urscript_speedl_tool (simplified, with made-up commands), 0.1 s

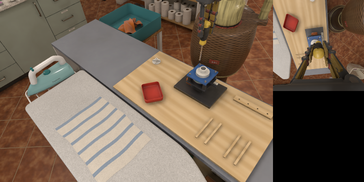R 216 443 679, 1 100 0, 77 -1 64, 30. Camera 747, -9 75 66, 99 12 0

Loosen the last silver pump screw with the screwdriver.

speedl(in_tool([-0.012, -0.039, 0.006, -0.03, -0.04, 2.12]), a=5)
rq_move(213)
